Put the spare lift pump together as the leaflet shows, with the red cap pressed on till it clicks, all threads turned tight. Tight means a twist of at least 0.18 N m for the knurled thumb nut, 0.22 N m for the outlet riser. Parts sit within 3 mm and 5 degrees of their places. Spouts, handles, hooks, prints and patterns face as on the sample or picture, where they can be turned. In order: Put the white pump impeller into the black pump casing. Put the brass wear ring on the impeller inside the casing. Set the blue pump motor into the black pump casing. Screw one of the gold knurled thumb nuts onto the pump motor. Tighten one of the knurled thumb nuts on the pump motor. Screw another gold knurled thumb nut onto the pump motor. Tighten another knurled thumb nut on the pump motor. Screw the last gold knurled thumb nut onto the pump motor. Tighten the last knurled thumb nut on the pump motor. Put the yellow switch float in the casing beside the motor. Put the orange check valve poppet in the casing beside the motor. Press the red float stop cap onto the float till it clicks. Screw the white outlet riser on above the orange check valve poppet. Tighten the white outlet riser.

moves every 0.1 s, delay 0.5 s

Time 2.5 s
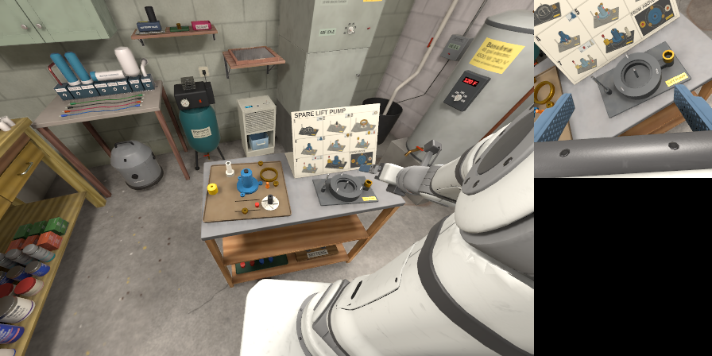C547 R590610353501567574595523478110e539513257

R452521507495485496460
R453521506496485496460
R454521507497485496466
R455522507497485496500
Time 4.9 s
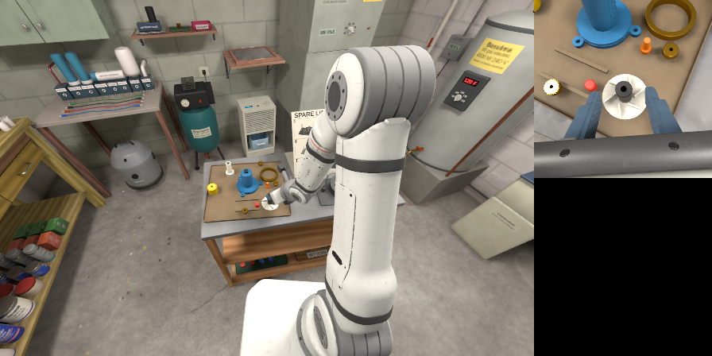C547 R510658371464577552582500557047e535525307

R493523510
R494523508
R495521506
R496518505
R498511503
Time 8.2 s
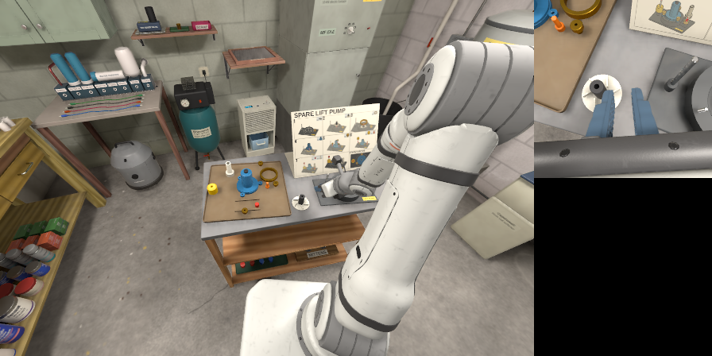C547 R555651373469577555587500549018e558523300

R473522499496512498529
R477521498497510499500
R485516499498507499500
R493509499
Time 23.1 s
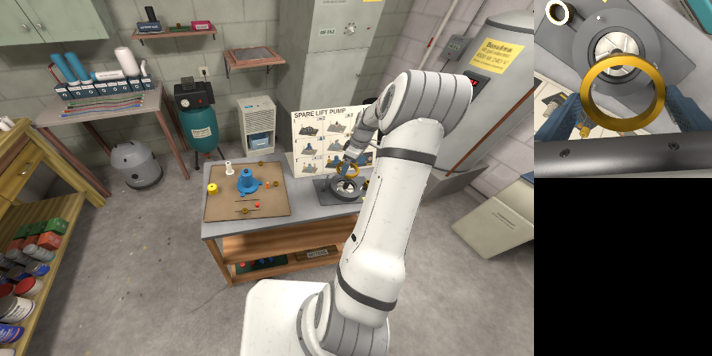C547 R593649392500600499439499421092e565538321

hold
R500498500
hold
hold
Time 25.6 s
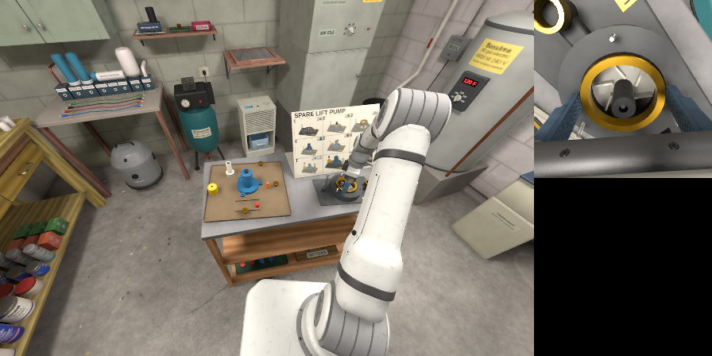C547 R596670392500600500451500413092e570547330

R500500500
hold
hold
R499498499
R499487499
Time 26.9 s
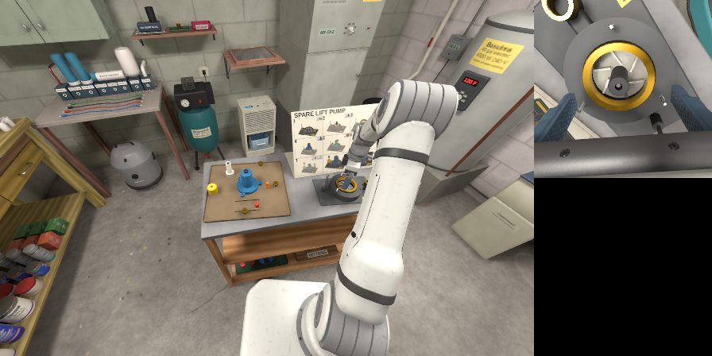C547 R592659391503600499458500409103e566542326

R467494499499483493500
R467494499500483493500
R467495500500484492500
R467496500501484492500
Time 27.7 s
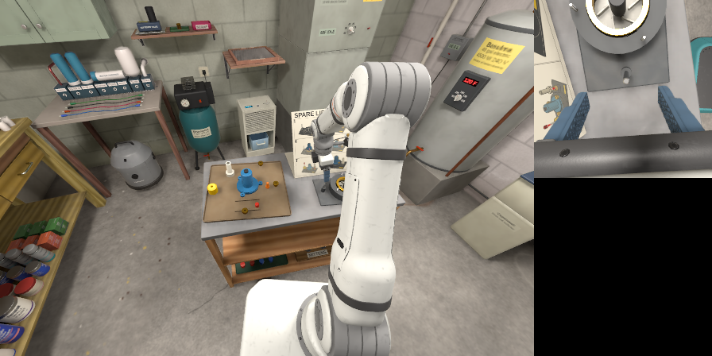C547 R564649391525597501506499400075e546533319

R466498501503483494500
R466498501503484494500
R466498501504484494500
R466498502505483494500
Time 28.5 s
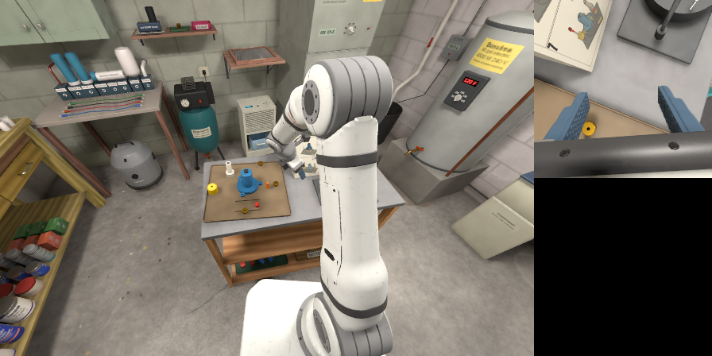C547 R533647392540588526556499417075e527530313

R464499501506483496500
R464499501506483496500
R464499502506483497500
R463500502507484497500
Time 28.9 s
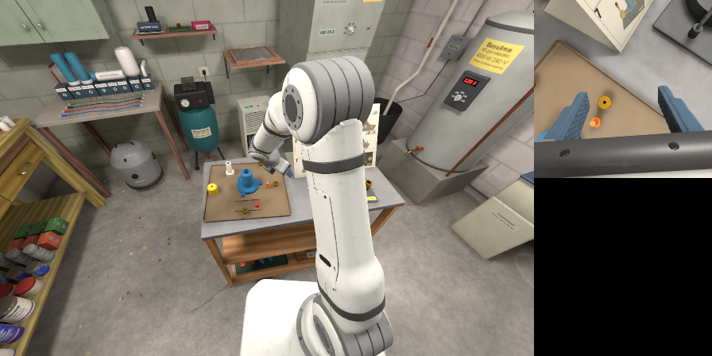C547 R518646393538582542575499434075e520530310

R464500503507484498500
R463501503507483498500
R464502503507483498500
R470505503506486499500
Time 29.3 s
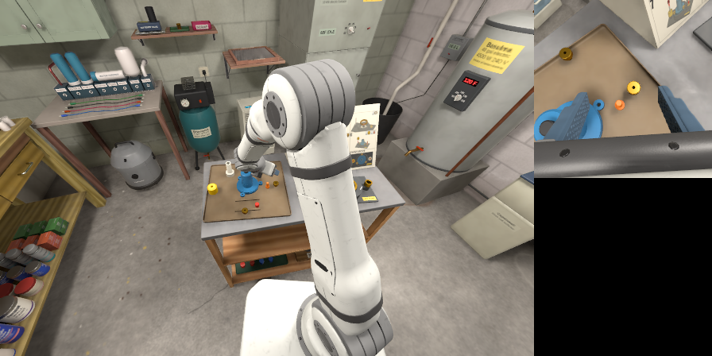C547 R502646394530575558590499455075e514530308

R478506504504490500500
R488504503502494500500
hold
hold
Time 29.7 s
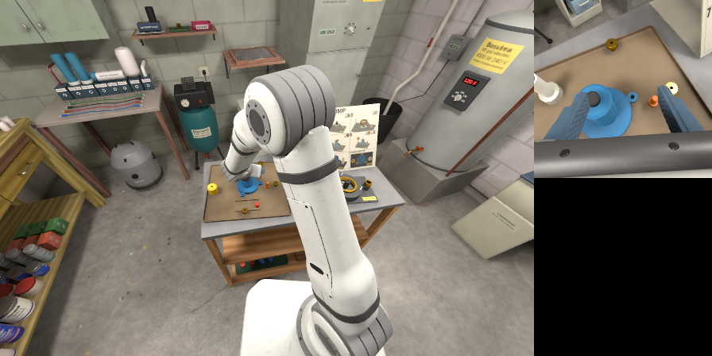C547 R486646396517568572598498479075e508532308

hold
hold
hold
R501500500
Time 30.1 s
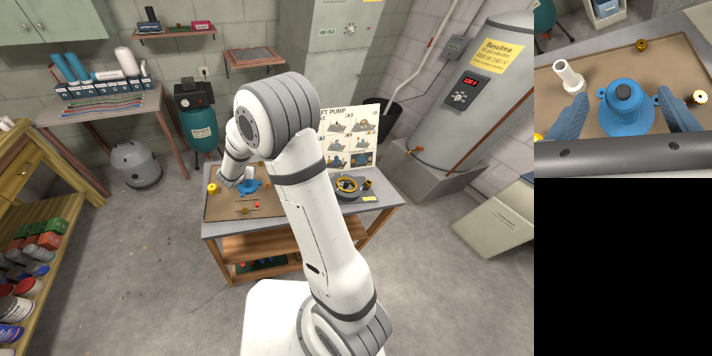C547 R480648397510565576599498488075e506534309

hold
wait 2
R501510504
R501520509501500500500
R501525512
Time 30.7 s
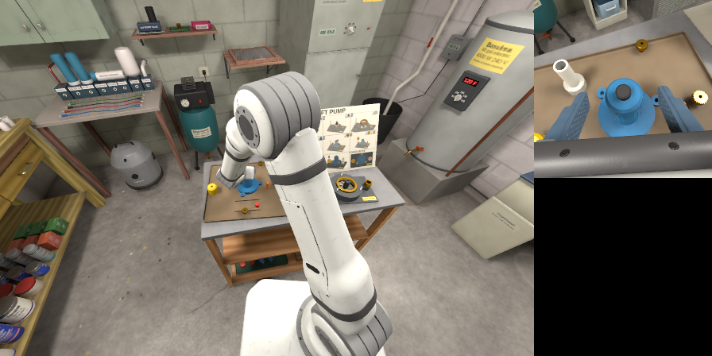C547 R481648397510565576599499488075e506534309

R501524511
R501522510
R501519509
R501511505
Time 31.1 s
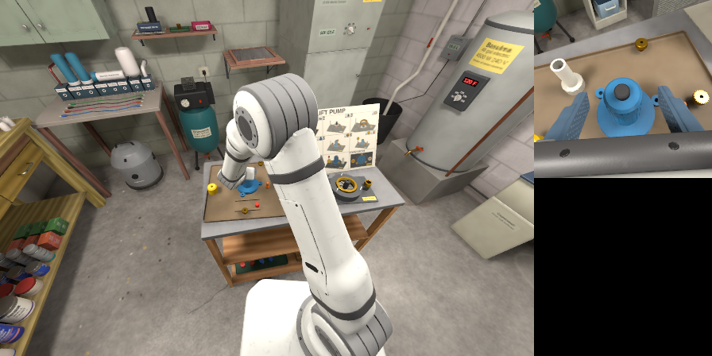C547 R481652399510564576599499488075e504537313

hold
hold
R500500500500500500469
hold
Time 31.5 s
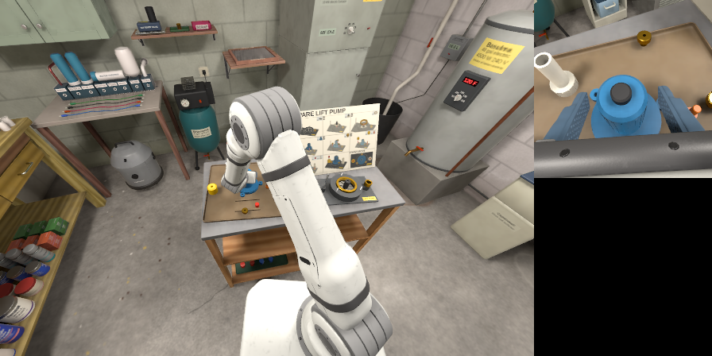C547 R481662403510564576599499488075e501544320

hold
hold
hold
hold
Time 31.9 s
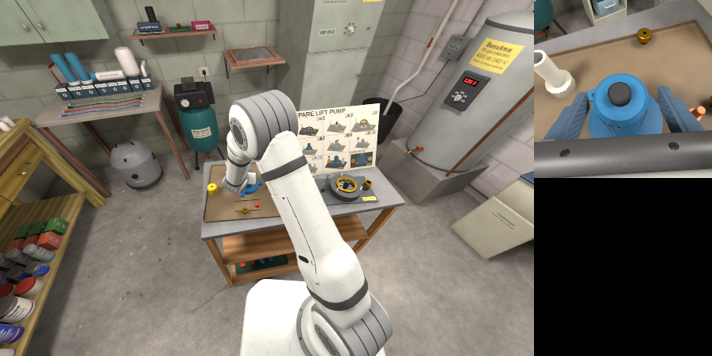C547 R482663404510564576599499488075e501545321

R500498500
R500490500
R500480500500500500504
R500470500
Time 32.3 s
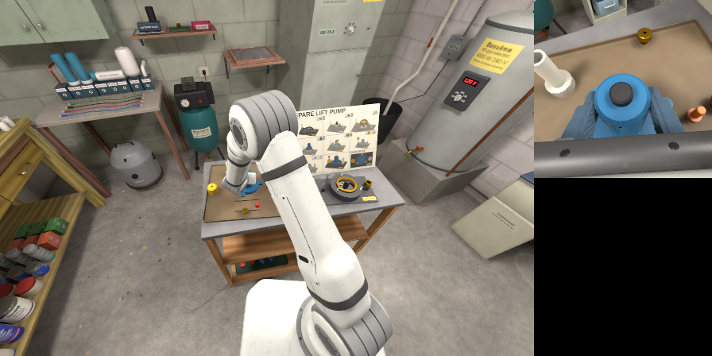C547 R482663404510564576599499488051e501545321

R502466498
R515466497501502500500
R531466497501505500500
R544469497501507500500
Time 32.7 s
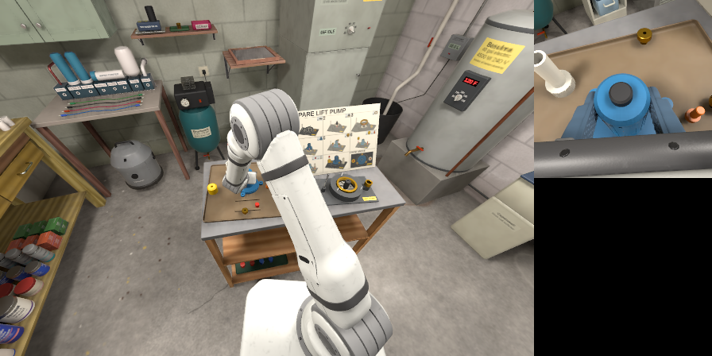C547 R482661403510565576599499488051e502544319

R549473497501508500500
R551476496501508500500
R552477495500508500500
R553478495500509500500
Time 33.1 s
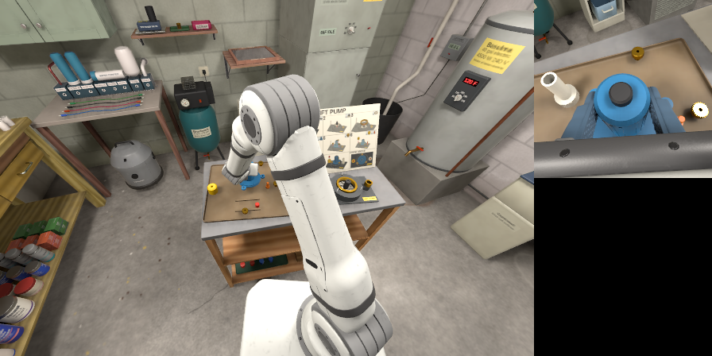C547 R488647403512565575599499485051e510534312

R553478496501509500500
R553479496501509500500
R553480495501509500500
R553481495501508500500
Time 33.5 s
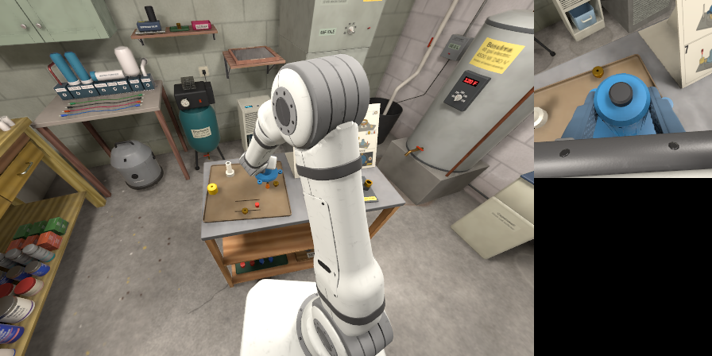C547 R510637401521565573596499474051e521526305

R553481496501508500500
R553483496500509499500
R552484495500509499500
R550487495501508500500
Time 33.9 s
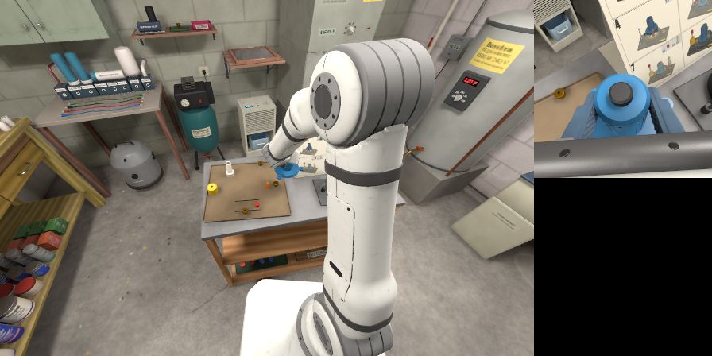C547 R532629399530565570592499461051e531522298

R550489495501508500500
R549494495501508500500
R548498496501508499500
R546503496500508499500
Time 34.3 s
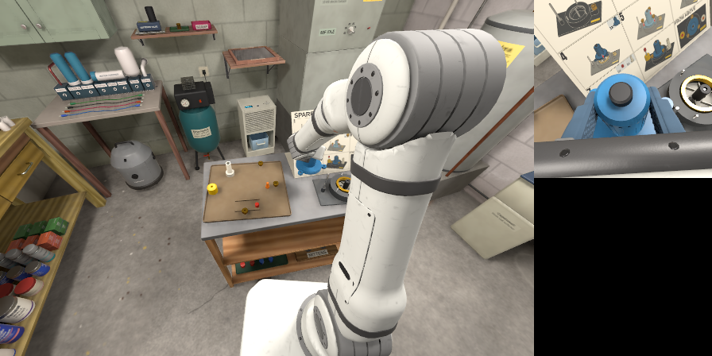C547 R555623397539565565587499450051e538519293

R543509496500507500500
R537516496500506500500
R531524496500505500500
R522529498501504500500
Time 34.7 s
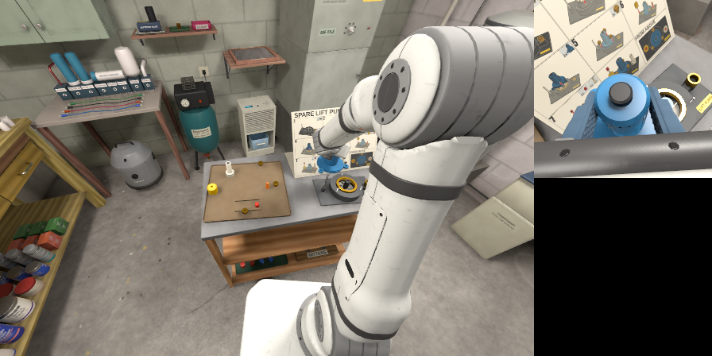C547 R574621395545565562581500442051e543519292

R515532498
R508531498500501499500
R503526498
R499514499500501500500
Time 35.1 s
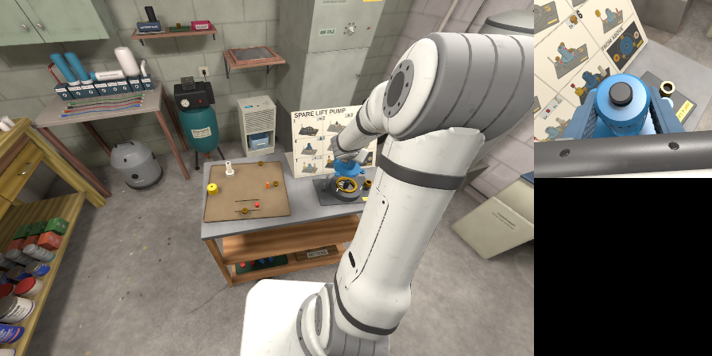C547 R593629394551565556574499433051e550522300

hold
hold
hold
hold
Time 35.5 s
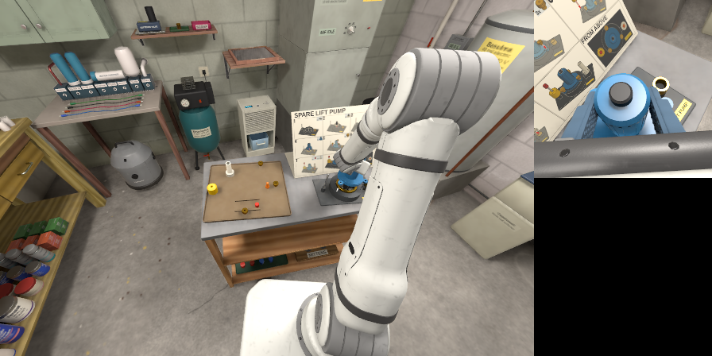C547 R598643393553564555573499432051e554528310

hold
hold
R499496498
hold
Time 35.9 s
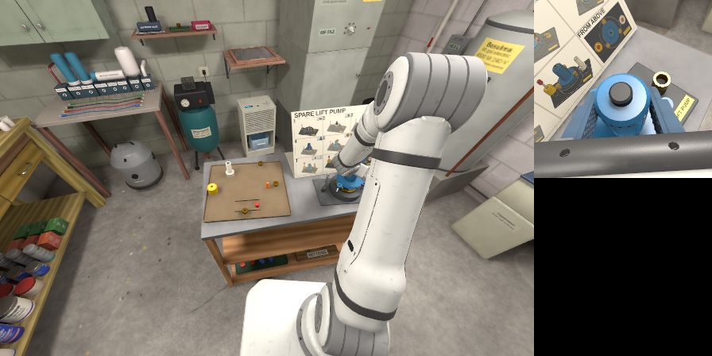C547 R598644393553565555573499431051e554528311

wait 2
R500502499501500499500
R500506500
R500507500
R499505499
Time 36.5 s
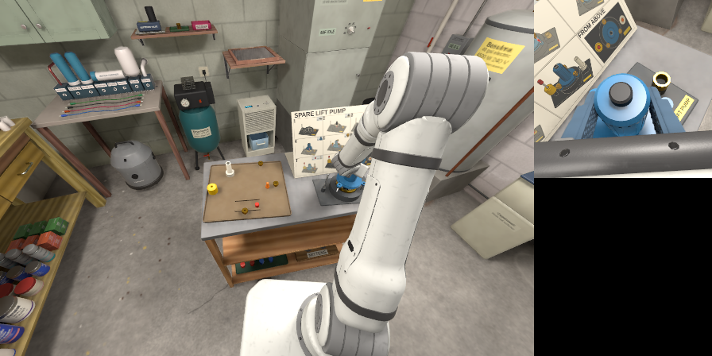C547 R598644393553565555573499431051e554528311

R499504498
R499504499
R500505499
R500506499
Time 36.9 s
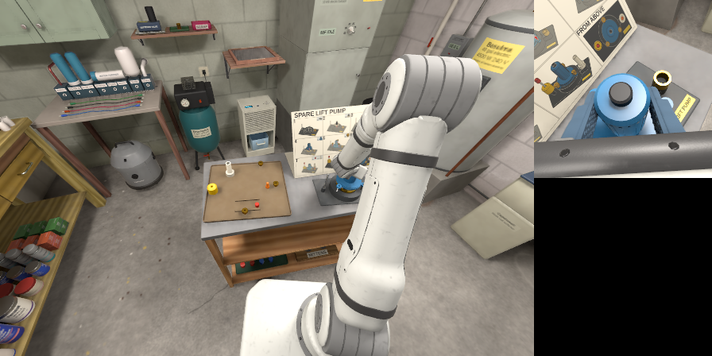C547 R598646393553564555573499431051e554529312

R499506498
R499504499
R499501499
hold
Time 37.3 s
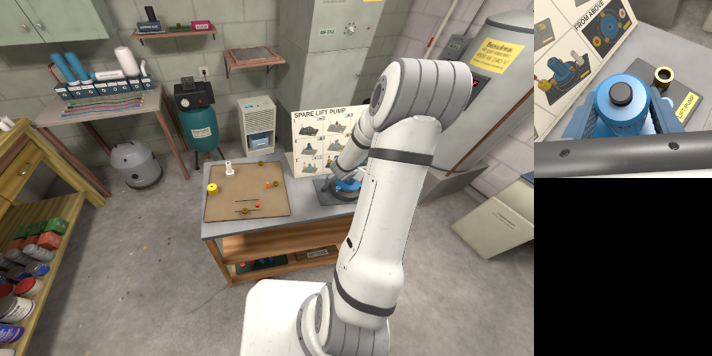C547 R598650394553564555573499431051e555532316

hold
R500499499500499500511
hold
R500499499500500500500
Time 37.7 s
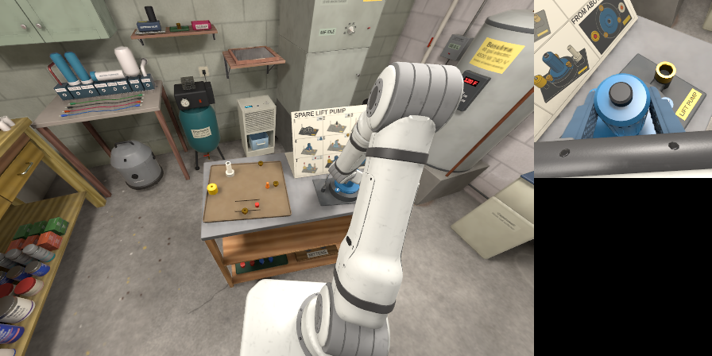C547 R598653393553564555573499431051e556533318

hold
R500499499
R500487499
R499473499
R494460500499500501500
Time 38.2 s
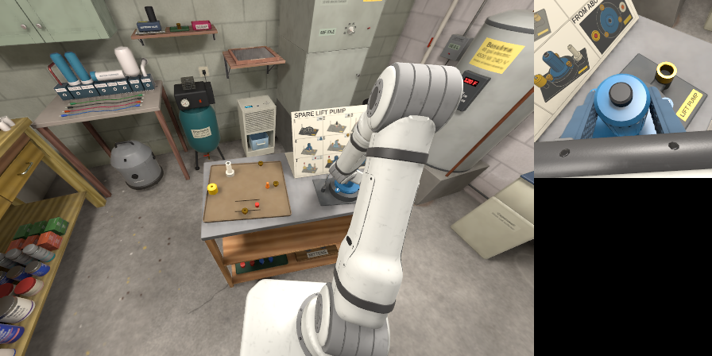C547 R598652394553564556573499432061e556533318

R488456501497500502500
R474469502494500505500
R461488503491501508484
R452502505489501510500
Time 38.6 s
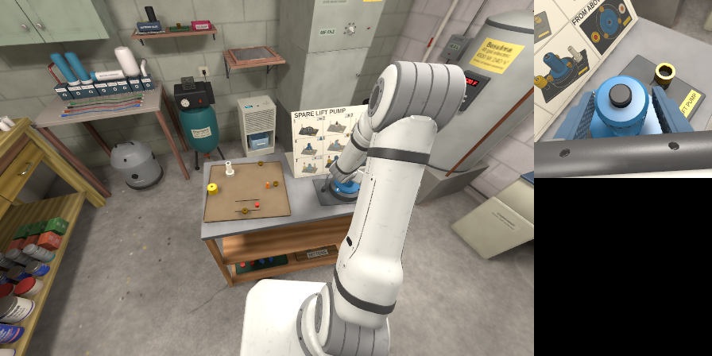C547 R598649393553564556573499432062e555530313

R447511504488500511500
R445517503488500512500
R445520503488500512500
R446522503488501512500
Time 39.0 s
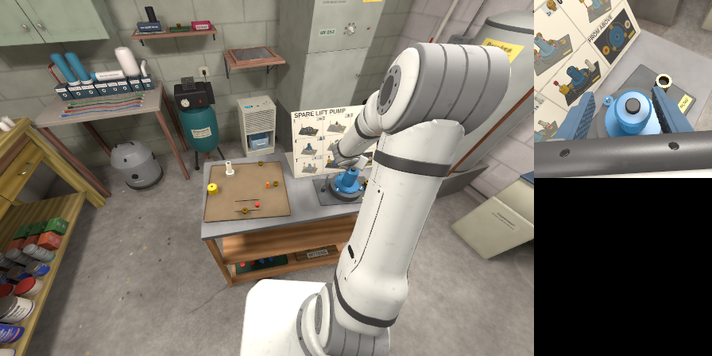C547 R590634394549570551573499431062e548523304

R448522503488501512500
R449522503488500511500
R450522502489500511500
R452522502489501511500
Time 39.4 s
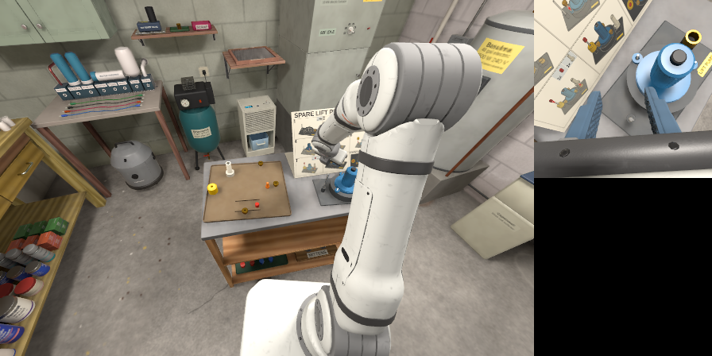C547 R567639396537585538572499431046e542526308

R454522502490501510500
R456522503490500510500
R458522503491500509500
R465521502492501508500
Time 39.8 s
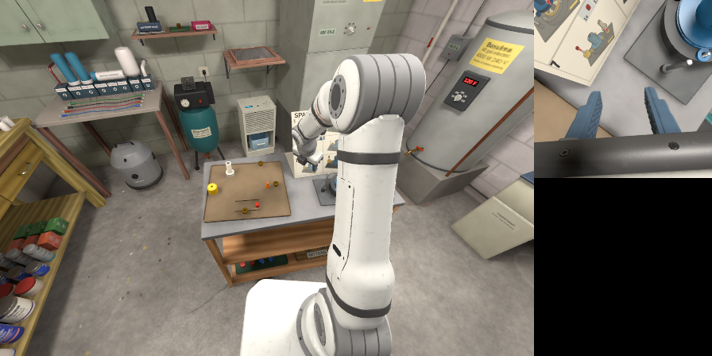C547 R545648398522595522572499431046e536532317

R473521501494501506500
R484515500497500504500
R494506500
hold
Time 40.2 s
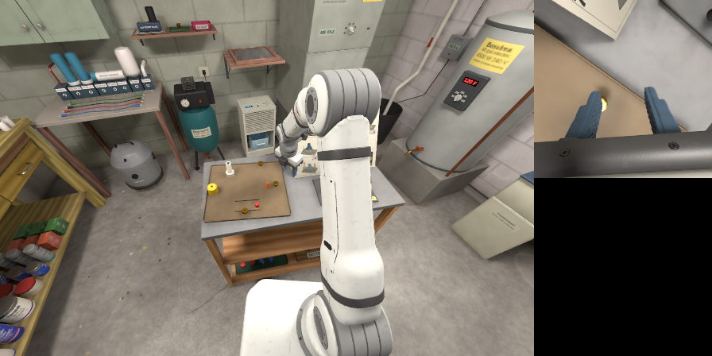C547 R525658400508599507572499430046e530540327

hold
hold
hold
hold
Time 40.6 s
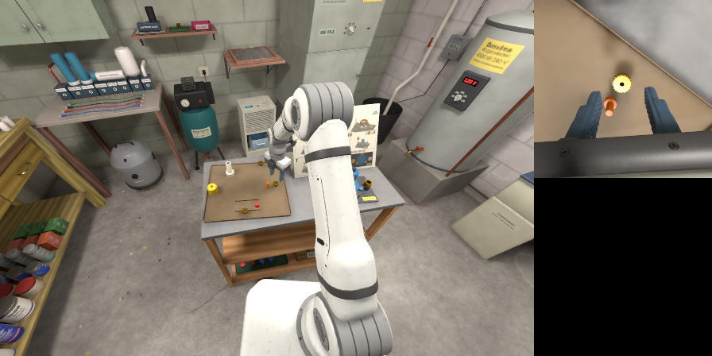C547 R515666400501600500571499430046e527545332

R501500500
hold
hold
R500501500
R500507500
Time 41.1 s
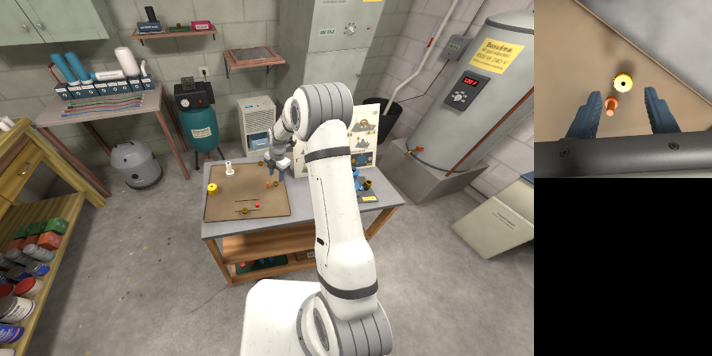C547 R515665400501600500571500430046e527545332

R500513500
R500518500
R500519500
R500517500
R500514500
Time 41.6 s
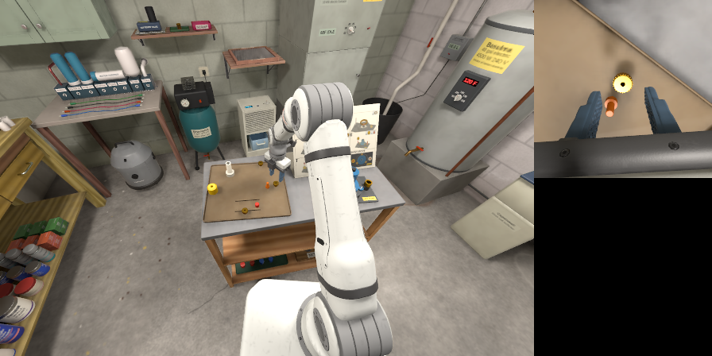C547 R515666400501600500571500430046e527546332

R500507499
R500502499
hold
R500500500500500500473
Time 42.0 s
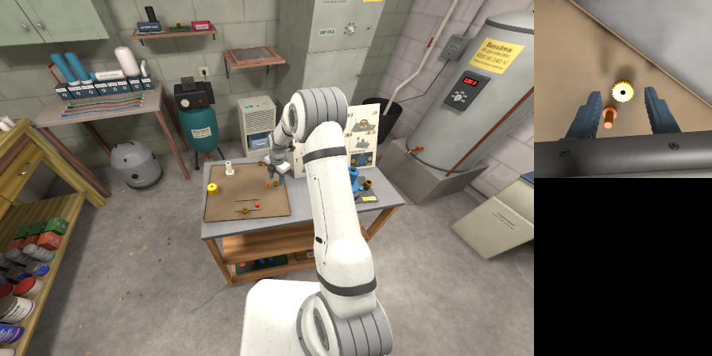C547 R515673400501600500571499430046e527550336

hold
hold
hold
hold
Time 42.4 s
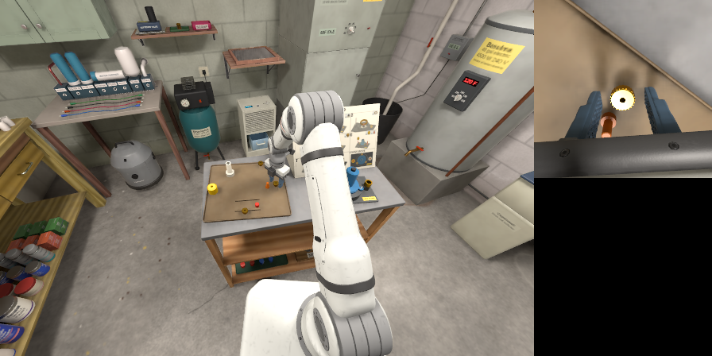C547 R515676400501600500571500430046e527551337

hold
R500498500
R502490499
R506480498
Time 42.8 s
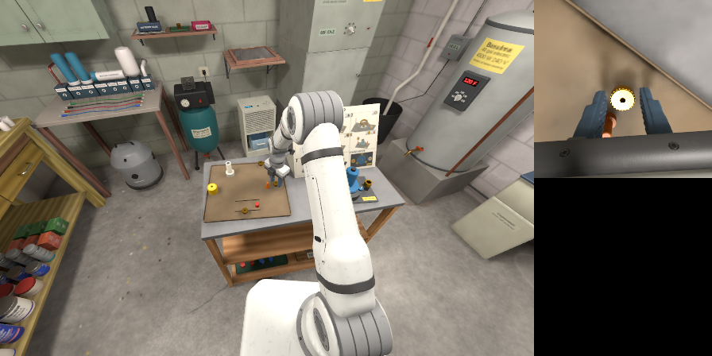C547 R515676400501600500571500430027e527551337

R520474492
R534473486
R544476483
R547479482
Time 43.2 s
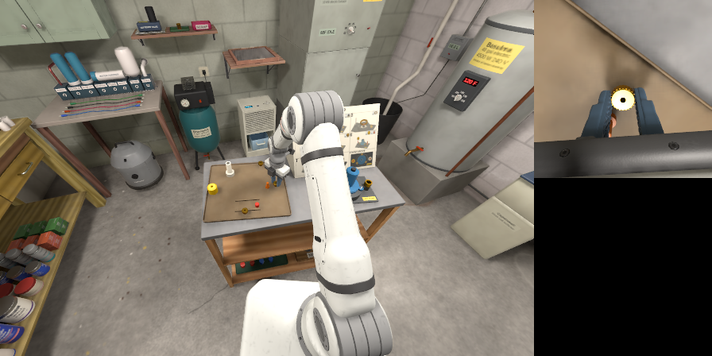C547 R516675400501600500571499430025e527550336

R547483481499499500500
R547484481
R548485481
R549485481
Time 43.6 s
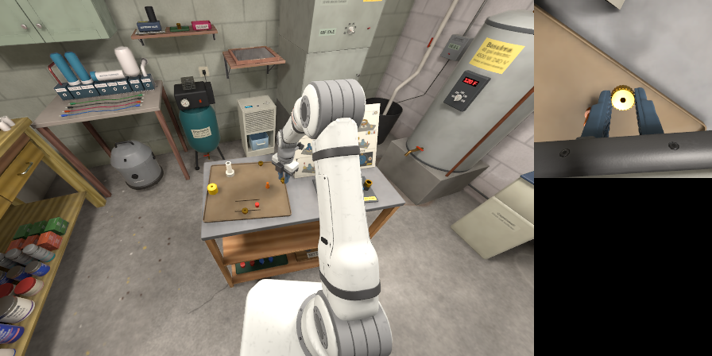C547 R528664395500600500571500430025e534541329

R549486481
R548487482
R547488483
R547489484
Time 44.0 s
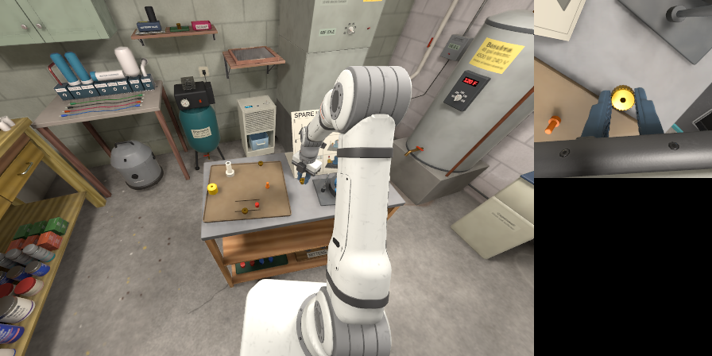C547 R549657386500600500572500430025e545534320

R547491486
R547493489
R547495492
R546498496
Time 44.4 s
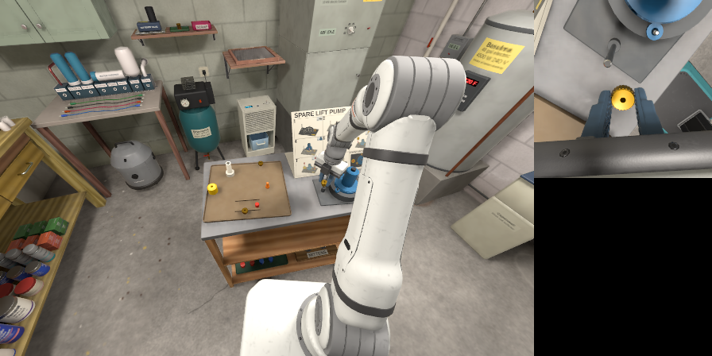C547 R569652378500600500572500430025e554529313

R543503502
R539508509500499499500
R531514517
R522518523
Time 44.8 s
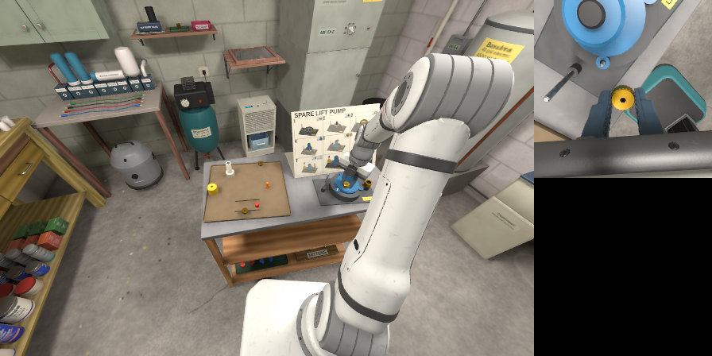C547 R589649373499600500572500430025e562529309

R513519523
R506516520
R502509512
hold
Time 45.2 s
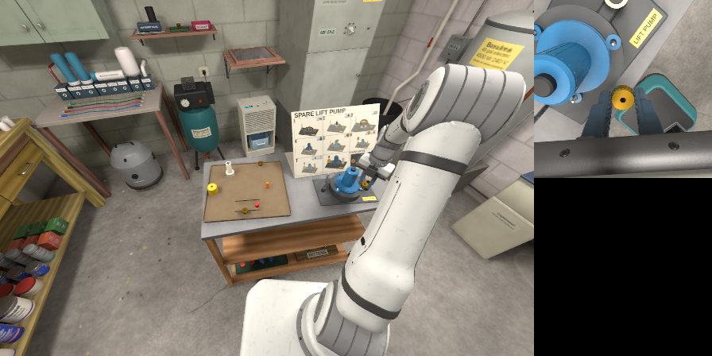C547 R606652376500600499573500431025e571535314

hold
hold
R500503500500500501500
R500507500
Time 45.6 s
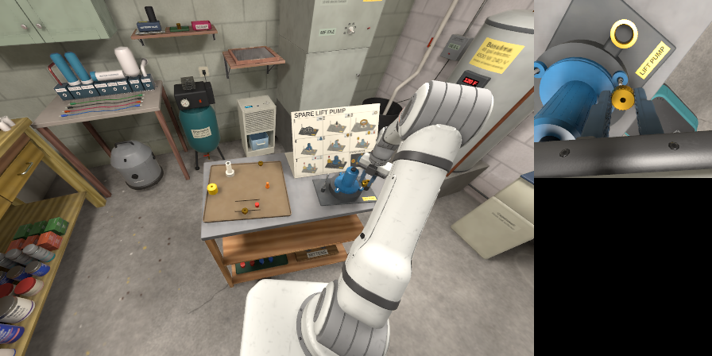C547 R610659384500600499573499431025e575542321

R500508500501500501500
R500507500501500501500
R500506499
R500506500500504501506
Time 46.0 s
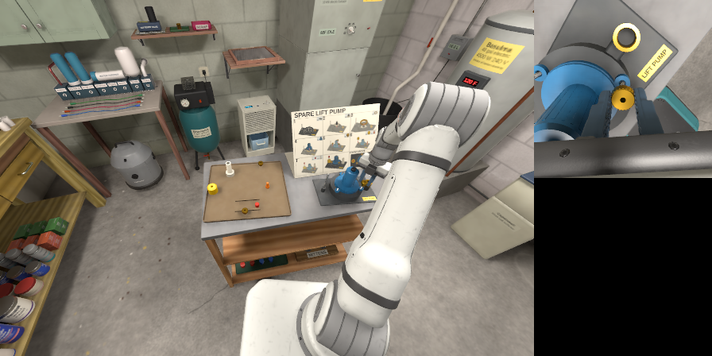C547 R610659385500600499573500431025e575542322

R499504500500523501500
R500502500500544501500
R500500500499554501500
R500500500499556501500
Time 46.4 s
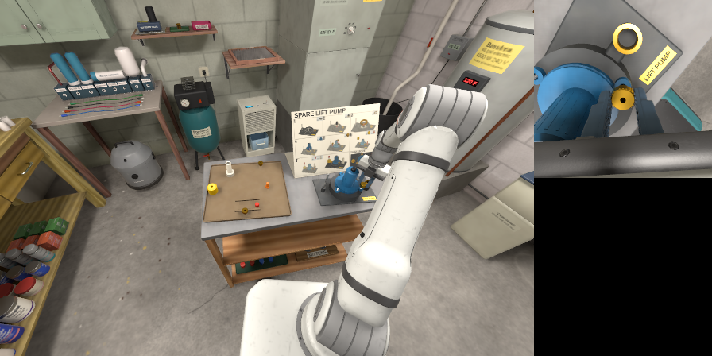C547 R610662385498600500573501431025e576543322

R500500500499556501500
R500500500499556501500
R500500500498556501500
R500500500498555501500
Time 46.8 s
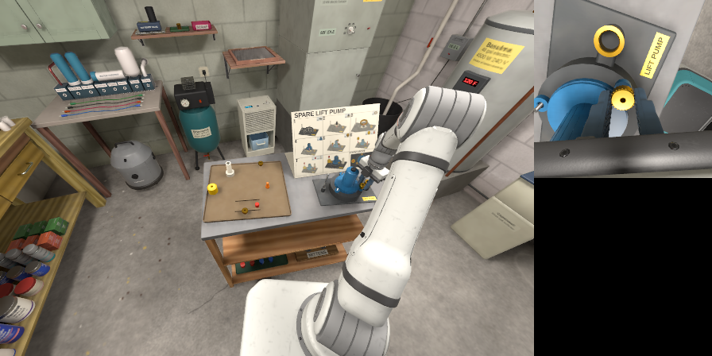C547 R610663385498600501527501404025e577544323

R500500500498555501500
R500500500499556501500
R500500500499556501500
R500500501498556501500
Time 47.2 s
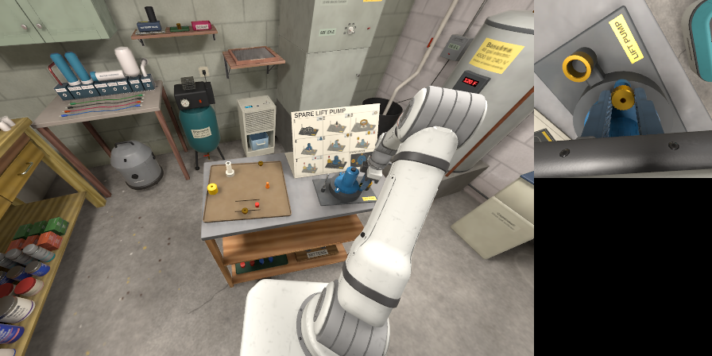C547 R610663385497600501455500410025e577544323

R500500501498556501500
R500500501499556501500
R500500501500556501500
R500500501499556501500
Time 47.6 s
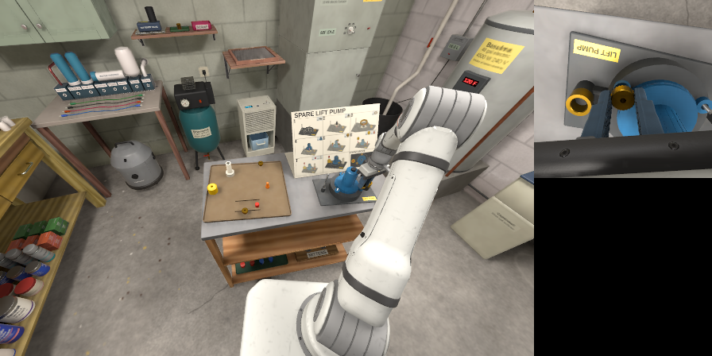C547 R610664384498600501404498472025e577544323

R500500500499556501500
R501500500499556501500
R501500500499556501500
R501500500499556501500
